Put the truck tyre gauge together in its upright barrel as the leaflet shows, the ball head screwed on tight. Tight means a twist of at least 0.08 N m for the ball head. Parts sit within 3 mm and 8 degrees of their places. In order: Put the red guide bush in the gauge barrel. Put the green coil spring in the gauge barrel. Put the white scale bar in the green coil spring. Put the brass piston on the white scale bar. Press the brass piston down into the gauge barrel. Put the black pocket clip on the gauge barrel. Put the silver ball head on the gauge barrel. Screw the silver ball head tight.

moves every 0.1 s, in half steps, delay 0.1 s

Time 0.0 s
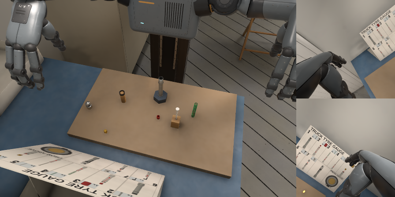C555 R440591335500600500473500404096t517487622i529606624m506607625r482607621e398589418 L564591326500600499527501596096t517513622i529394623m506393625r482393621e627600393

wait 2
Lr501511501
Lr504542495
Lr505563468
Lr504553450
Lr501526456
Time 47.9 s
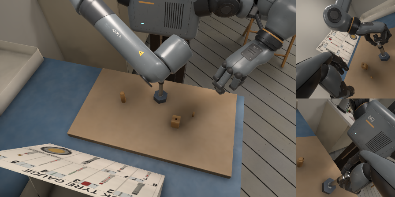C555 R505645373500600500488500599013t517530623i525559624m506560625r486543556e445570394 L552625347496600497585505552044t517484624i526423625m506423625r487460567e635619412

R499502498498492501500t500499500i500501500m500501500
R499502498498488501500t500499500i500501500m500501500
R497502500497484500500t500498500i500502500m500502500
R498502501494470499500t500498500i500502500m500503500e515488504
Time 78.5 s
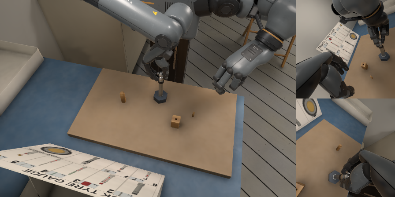C555 R505645373528595484417532545014t516532623i525561624m506564625r487541557e438565399 L552625347496600497585505552044t517484624i526423625m506423625r487460567e635619412

R504500505500610500500
R504500505499610498500
R505500504499610498500e484492512
R504500502500612500500
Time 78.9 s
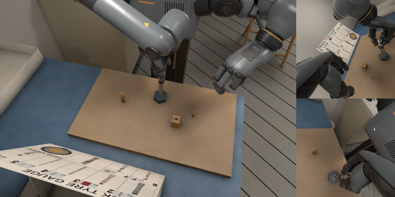C555 R505645373507595468479533592014t516532623i525561624m506564625r487542557e437565399 L552625347496600497585505552044t517484624i526423625m506423625r487460567e635619412

R506500501500612500500
R507500500499610498500e483478525
R506500498499610498500
R503500498499610498500
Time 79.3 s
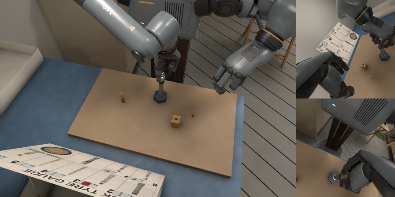C555 R506646374480594474555533577014t517532623i525561624m506564625r487542557e434561403 L552625347496600497585505552044t517484624i526423625m506423625r487460567e635619412

R503500498499610498500
R502500496500610500500e512452543
R502500496500610500500
R502500496500606500500
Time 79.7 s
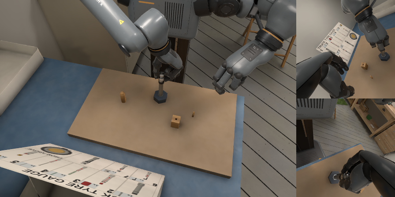C555 R506646374467594497594534511014t517532624i525561624m506564625r487542557e434553411 L552625347496600497585505552044t517484624i526423625m506423625r487460567e635619412

R500500497499582498500
R500500497499552498500
R499500498500526500500
hold
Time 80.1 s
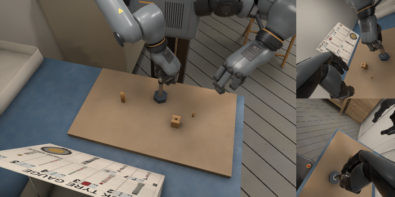C555 R507646374472594517582533454014t515531623i525560624m506564625r487542557e441544419 L552625347496600497585505552044t517484624i526423625m506423625r487460567e635619412

hold
Rt505519494r500501500
hold
hold
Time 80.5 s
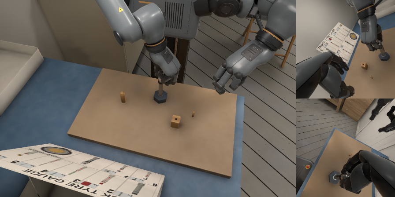C555 R507646374472594518581533451014t516531623i525560624m506564625r486542557e442543420 L552625347496600497585505552044t517484624i526423625m506423625r487460567e635619412

hold
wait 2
R500500500500496500500t503512497i500495499m500494498
R500500500500488500500t501502500i500499500m500499500
R500500503500468500500t500499500i500501500m500501500
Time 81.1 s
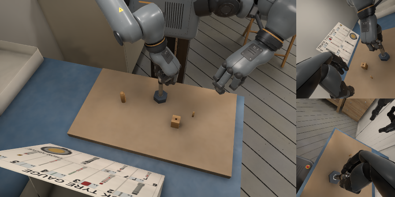C555 R507646374472594517582533453015t516531624i525561624m506564625r486543557e441543420 L552625347496600497585505552044t517484624i526423625m506423625r487460567e635619412

R500500503500446500500t500499500i500502500m500502500
R500500503500434500500t500499500i500502500m500502500
R498500504501434502500t500498500i500502500m500503500
R498500504501434502500t500495500i500505500m500505500r500499503
